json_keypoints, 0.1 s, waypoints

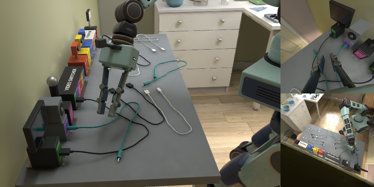R 340 452 893, -21 53 -82, 93 37 0, 24. Base. Camera -175 813 1313, 62 -59 -51, -70 -71 -2
{"arm": {"points": [364.8, 387.5, 991.3, 319.2, 443.5, 893.0, 360.1, 459.7, 893.0]}, "base": [0.0, 0.0, 0.000]}

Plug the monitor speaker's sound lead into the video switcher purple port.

{"arm": {"points": [347.4, 406.1, 981.7, 290.2, 450.1, 883.3, 326.3, 475.3, 883.4]}}
